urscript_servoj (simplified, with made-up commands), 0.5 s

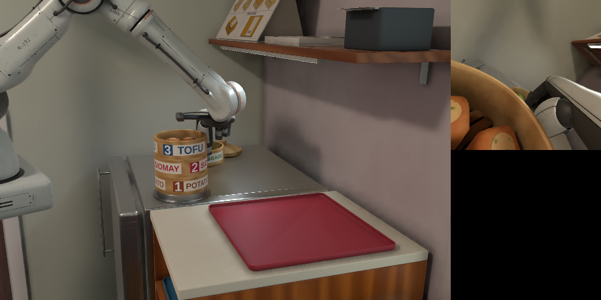R joints 27 40 94 42 81 -152, 656 -68 70, 16 31 -94, 43 83 35, 2, tips 21 56 176, 34 79 178, 9 80 177, -14 60 80, -31 59 73. Torso joints 536. Base. Camera -117 -1175 440, 59 77 -26, 79 -61 0
servoj([0.4796, 0.6932, 1.6359, 0.7297, 1.4139, -2.6516])
rq_move(251)
set_thumb([0.021, 0.056, 0.176])
set_index([0.034, 0.079, 0.178])
set_middle([0.009, 0.080, 0.177])
set_ring([-0.014, 0.060, 0.080])
set_little([-0.031, 0.059, 0.073])
set_torso([0.536])
set_base([0.000, 0.000, 0.0000])

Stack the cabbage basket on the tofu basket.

servoj([0.4974, 0.5562, 1.6885, 0.7194, 1.4384, -2.5674])
rq_move(255)
set_thumb([0.024, 0.080, 0.167])
set_index([0.031, 0.065, 0.173])
set_middle([0.008, 0.069, 0.172])
set_little([-0.030, 0.059, 0.073])
